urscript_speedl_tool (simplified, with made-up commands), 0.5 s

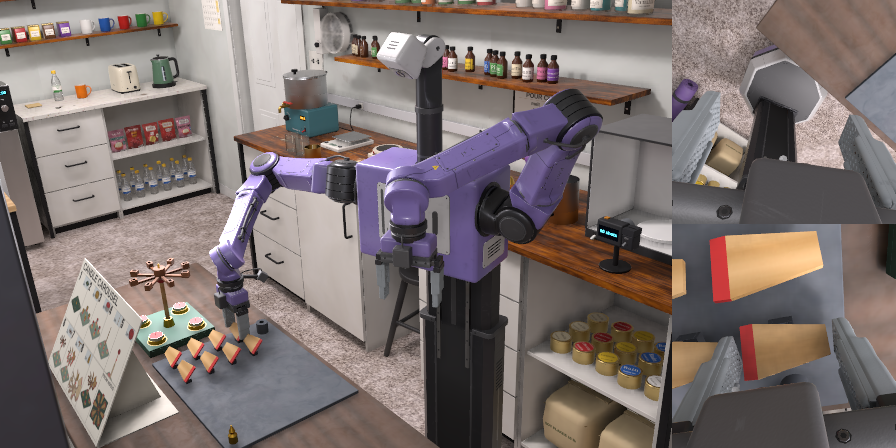R -326 938 1604, 0 100 0, -58 0 82, 72. L 101 630 1164, 0 100 0, -91 0 41, 94. Base. Camera 987, -2 38 93, 100 7 0

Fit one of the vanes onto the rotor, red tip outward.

right: speedl(in_tool([0.000, 0.000, -0.007, 0.00, 0.00, 0.00]), a=5)
right: rq_move(115)
left: speedl(in_tool([0.000, 0.000, 0.000, 0.00, 0.00, 0.00]), a=5)
left: rq_move(0)
set_base([0.000, 0.000, 0.000])
